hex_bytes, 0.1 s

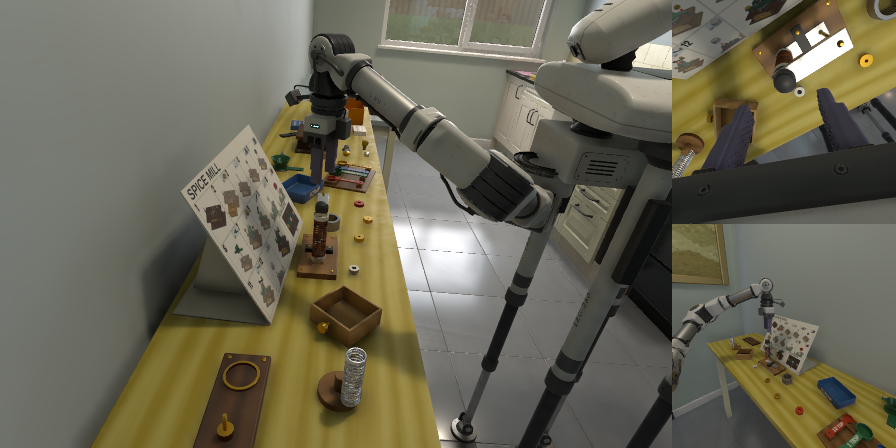R -1 309 790, 0 100 0, 37 0 93, 60. Camera 1402, 4 48 88, 100 -8 0

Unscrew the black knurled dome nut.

8048088117FA7F98208C8
